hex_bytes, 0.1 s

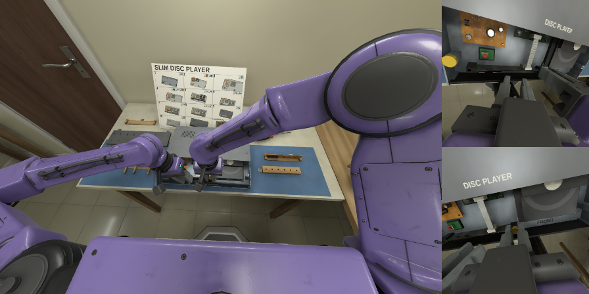R -41 546 232, 1 100 0, 100 -1 -7, 14. L -132 531 218, 37 93 -2, 93 -37 -6, 24. Base. Head 2 55. Camera 590, 0 82 57, 100 0 0

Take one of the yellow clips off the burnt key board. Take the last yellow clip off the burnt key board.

7F38027B3800800800FEF7FE803808800800800BEB800800800800800
